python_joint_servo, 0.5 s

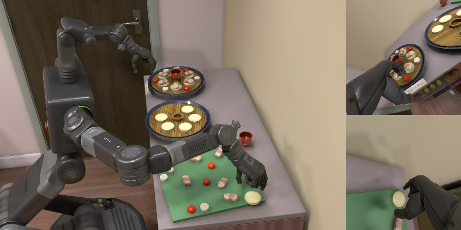R joints 124 70 -117 84 -112 68 -120, 558 -539 71, -1 1 -100, 74 -67 -1, 42, tips 14 8 125, 15 86 126, 6 44 74, -9 40 66, -21 39 59. L joints 125 84 -98 132 84 -72 36, 401 294 118, 0 0 -100, -97 26 0, 62, tips 15 -8 124, 24 -85 126, 6 -86 126, -10 -40 66, -22 -39 60. Torso joints 201. Base. Camera 54 -1394 1063, 22 78 -58, 95 -31 -5
right.servo_j([2.158, 1.215, -2.038, 1.459, -1.956, 1.191, -2.091])
right.gripper.move(0.042)
right.move_thumb(0.014, 0.008, 0.125)
right.move_index(0.015, 0.086, 0.126)
right.move_middle(0.006, 0.044, 0.074)
right.move_ring(-0.009, 0.040, 0.066)
right.move_little(-0.021, 0.039, 0.059)
left.servo_j([2.174, 1.471, -1.703, 2.306, 1.470, -1.250, 0.620])
left.gripper.move(0.062)
left.move_thumb(0.015, -0.008, 0.124)
left.move_index(0.024, -0.085, 0.126)
left.move_middle(0.006, -0.086, 0.126)
left.move_ring(-0.010, -0.040, 0.066)
left.move_little(-0.022, -0.039, 0.060)
torso.move(0.201)
base.move(0.000, 0.000, 0.000)

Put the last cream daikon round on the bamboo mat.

right.servo_j([2.113, 1.219, -2.047, 1.419, -1.975, 1.137, -2.090])
right.move_thumb(0.015, 0.007, 0.125)
right.move_middle(0.006, 0.044, 0.075)
right.move_ring(-0.010, 0.040, 0.065)
left.move_thumb(0.015, -0.007, 0.124)
left.move_little(-0.021, -0.039, 0.060)
